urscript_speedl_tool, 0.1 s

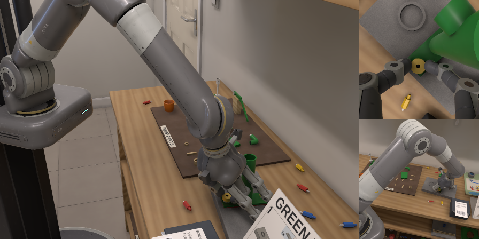R 121 614 773, 22 94 26, 78 -1 -63, 19, tips 0 -24 175, 30 112 168, 0 18 176, -30 110 168. Camera 675, 0 46 89, 100 0 0

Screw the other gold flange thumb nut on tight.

speedl(in_tool([-0.004, -0.006, 0.002, -0.57, 0.00, 1.61]), a=5)
rq_move(252)
set_thumb([0.000, -0.029, 0.020])
set_index([0.000, 0.000, 0.000])
set_middle([0.000, 0.043, 0.032])
set_ring([0.000, -0.010, 0.006])
